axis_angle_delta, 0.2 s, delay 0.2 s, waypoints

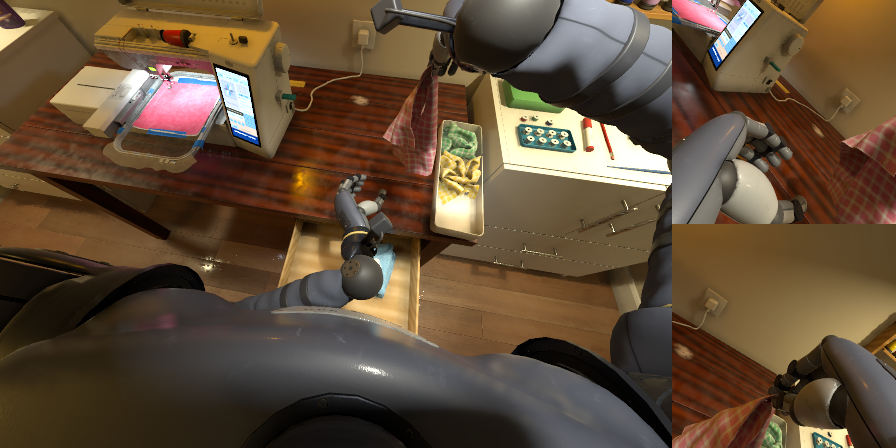R 544 -82 557, 39 -3 -92, 92 -7 39, 0, tips 15 48 124, 23 56 127, 4 45 124, -12 47 121, -27 49 109. L 412 -12 367, 83 -44 -33, -47 -88 0, 40, tips 15 -20 124, 21 -74 125, 4 -75 125, -12 -75 122, -27 -77 109. Base. Camera 110 11 803, 41 8 -91, 19 -98 0

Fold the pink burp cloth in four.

right position: -0.1 -0.6 -0.2; rotation: -0.01 -0.01 -1.00 9.4; thumb: 0.5 3.4 -2.0; index: -0.4 -2.5 -1.2; middle: 0.1 -0.7 -0.4; ring: 0.0 0.0 0.0
left position: 0.2 -0.9 0.8; rotation: -0.27 -0.51 0.82 3.9; gripper: 4.0; thumb: 0.0 0.0 0.0; middle: 0.0 0.1 0.0; ring: 0.0 0.0 0.0; little: 0.0 0.0 0.0
base: 0.0 0.0 0.0
